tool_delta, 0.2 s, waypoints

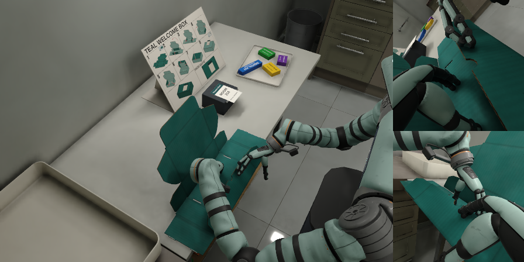R 191 974 690, -20 82 -54, -98 -20 6, 81, tips 13 -11 103, 18 88 105, 8 85 105. L 62 1001 689, -5 100 3, -39 1 -92, 68, tips 11 1 105, 18 -80 105, 4 -80 105. Base. Camera 1860, 0 73 68, 100 0 0

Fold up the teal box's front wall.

R526474494509520515500t501499500i500502500m492513499 L501501509501500500498t507498501i500500500m501501500 B500500500
